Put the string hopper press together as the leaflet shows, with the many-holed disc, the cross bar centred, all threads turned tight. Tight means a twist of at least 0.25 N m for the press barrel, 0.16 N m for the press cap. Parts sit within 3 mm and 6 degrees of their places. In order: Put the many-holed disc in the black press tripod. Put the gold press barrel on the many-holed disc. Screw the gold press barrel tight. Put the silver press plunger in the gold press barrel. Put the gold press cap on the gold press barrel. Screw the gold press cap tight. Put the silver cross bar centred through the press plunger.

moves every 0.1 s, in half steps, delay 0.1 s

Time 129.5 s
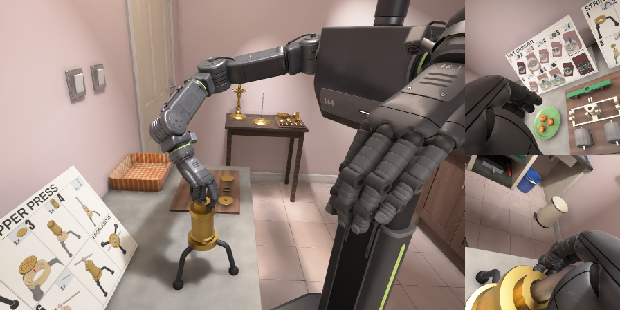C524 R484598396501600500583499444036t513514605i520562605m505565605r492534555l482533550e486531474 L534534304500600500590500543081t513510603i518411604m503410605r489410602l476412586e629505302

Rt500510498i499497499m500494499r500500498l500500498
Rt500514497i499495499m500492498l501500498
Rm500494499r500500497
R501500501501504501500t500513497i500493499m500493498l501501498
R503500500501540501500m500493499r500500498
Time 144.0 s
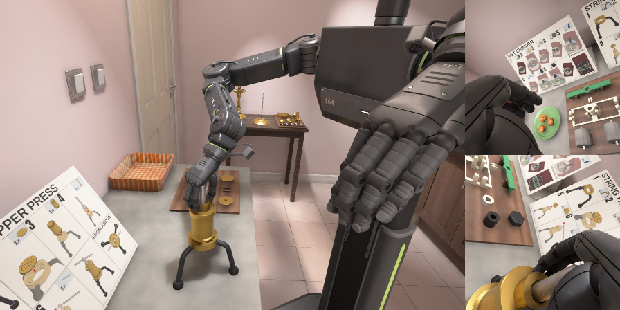C524 R484599396500600501424500435034t513515605i520561605m506563605r492535547l482535543e489536484 L534534304500600500590500543081t513510603i518411604m503410605r489410602l476412586e628505302

R500498503499544501500t500499500i499502500m500502500
R502500504500500500500t500499500i500503500m500503500
R502498504500444500500t500498500i500503500m500503500e497472530
R503500506501396499500t500495500i500505500m500504500r500500502l500500501
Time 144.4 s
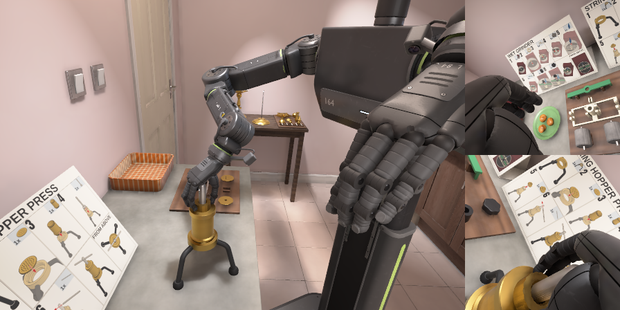C524 R484599396500600501419500442038t512514605i520564605m506565605r492534547l482535543e489538483 L534534304500600500590500543081t513510603i518411604m503410605r489410602l476412586e628505302

R503500506501368499500t500496500r500499505l500499503
R503498506499368499500i500503500r500500504e484414518
R500494503496382499500r500500503l501498504
R497494503496400499500i500501500r500500502
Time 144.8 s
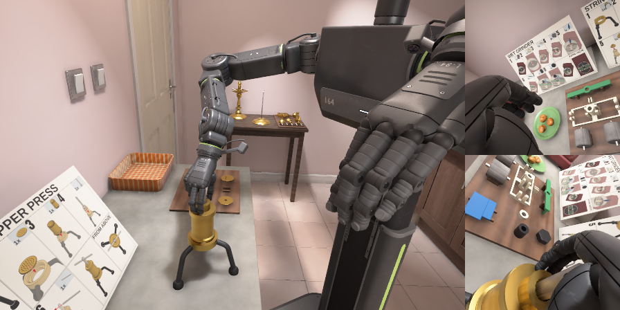C524 R485599397500600503471503404045t512510605i520568605m506568605r492534552l482534546e488529487 L534534305500600500590500543081t513510603i518411604m503410605r489410602l476412586e629505302

R493494502497410500500l500500502
R492494500497406500500r500500502l500500502e499518483
R496494502499396499500t500501500i500499500r500500503l500500502
R501494501498384496500t500505500i500495500m500495500r500500502
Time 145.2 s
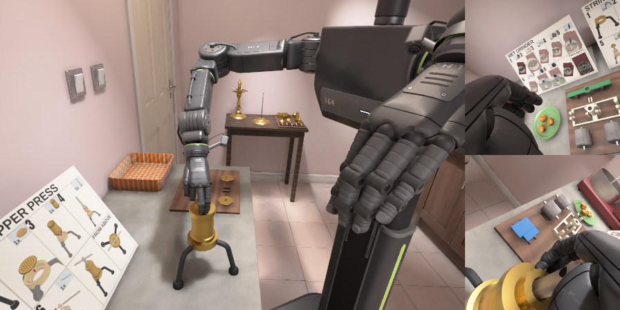C524 R483599397498600503525503403046t512510605i520569605m506568605r492534554l482533549e485520484 L534534304500600500590500543081t513510603i518411604m503410605r489410602l476412586e629505302

R503494503497372494500
R504496501496392496500t500505500i500495500m500495500
R503496500497430497500t500504500i500501500m500501500
R501498501t500501500i501500500m499500500
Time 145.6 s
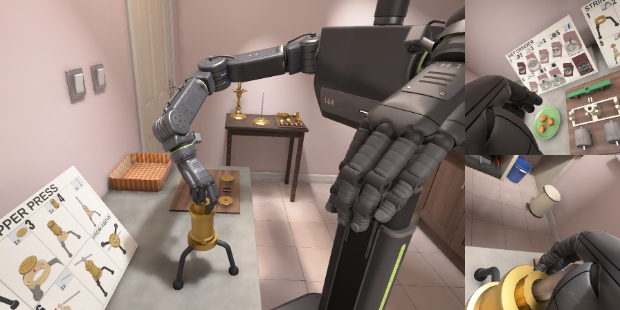C524 R484598396500600500582500442037t513515605i520564605m506564605r492534555l482533550e486530474 L534534304500600500590500543081t513510603i518411604m503410605r489410602l476412586e629505302

Rt500505499i500498500m500497500
Rt500510498i500494499m500494499r500500498l500500498
Rt501514497i499493499m500493498l501500498
Rt500508499i499497500m500496499r500500497
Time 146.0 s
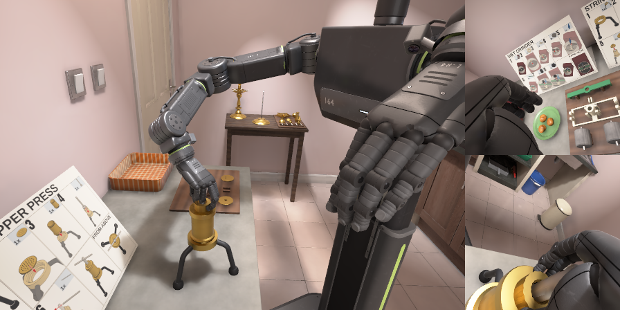C524 R484599397500600501584501446033t513517604i520562605m505563605r492534554l482533548e486531472 L534534304500600500590500543081t513510603i518411604m503410605r489410602l476412586e629505302

Rt500509499i499496500m500494499l501500498
R503498503500516500500r500500498e499492510
R503498503500542500500t500510498i500495499r500500498l500500498
R503500503497564500500r500500498l500500498
R501498501497574500500t501511498r500500498
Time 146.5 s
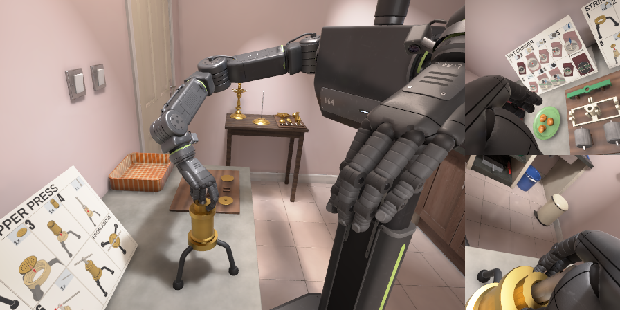C524 R484598397500600501576501435033t512516605i520561605m505563605r492534551l483533546e486529477 L534534304500600500590500543081t513510603i518411604m503410605r489410602l476412586e629505302

R501498501497578500500r500500498l500500498e501478547
R501498501499578499500t502512497r500500498
R501500501500578500500t502513497i499495499m499493498r500501498l500501499
R501500501500578500500l500501499
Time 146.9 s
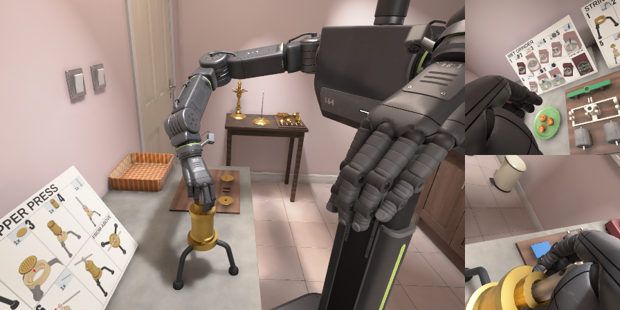C524 R484599397499600501546501411033t512517604i520561605m506563605r492533549l482533544e486526483 L534534305500600500590500543081t513510603i518411604m503410605r489410602l476412586e629505302

R503498500500578500500i499494499
R503498500499578499500r499501499l500501499
R503498500497580500500
R500498500497580500500t505513498m500492498
